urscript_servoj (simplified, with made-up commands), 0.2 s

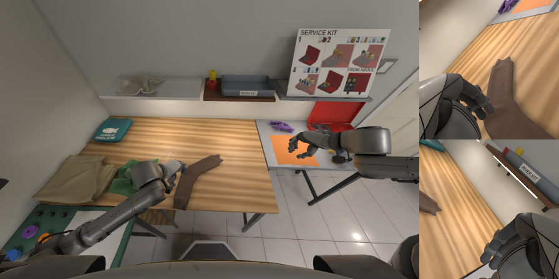R joints 71 102 -111 130 19 -13 65, 495 -378 242, 8 5 -100, 86 50 9, 20, tips 16 32 134, 25 68 135, 6 69 136, -11 70 131. L joints 6 38 -44 134 13 -75 31, 445 147 103, 0 0 -100, -87 49 0, 59, tips 13 -13 134, 25 -88 135, 6 -88 136, -11 -89 131. Torso joints 820. Base. Head 0 48. Camera 132 -1 737, 67 0 -75, 0 -100 0
right: servoj([1.2390, 1.7730, -1.9398, 2.2677, 0.3380, -0.2209, 1.1371])
right: rq_move(206)
right: set_thumb([0.016, 0.032, 0.134])
right: set_index([0.025, 0.068, 0.135])
right: set_middle([0.006, 0.069, 0.136])
right: set_ring([-0.011, 0.070, 0.131])
left: servoj([0.1112, 0.6605, -0.7706, 2.3398, 0.2333, -1.3145, 0.5454])
left: rq_move(111)
left: set_thumb([0.013, -0.013, 0.134])
left: set_index([0.025, -0.088, 0.135])
left: set_middle([0.006, -0.088, 0.136])
left: set_ring([-0.011, -0.089, 0.131])
set_torso([0.820])
set_base([0.000, 0.000, 0.0000])
set_head([-0.0015, 0.8392])

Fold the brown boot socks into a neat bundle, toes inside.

right: set_thumb([0.015, 0.032, 0.135])
right: set_middle([0.006, 0.070, 0.135])
left: servoj([0.2233, 0.6998, -0.7559, 2.2666, 0.4167, -1.2403, 0.4397])
left: set_middle([0.006, -0.088, 0.135])
set_base([0.000, 0.000, -0.0005])
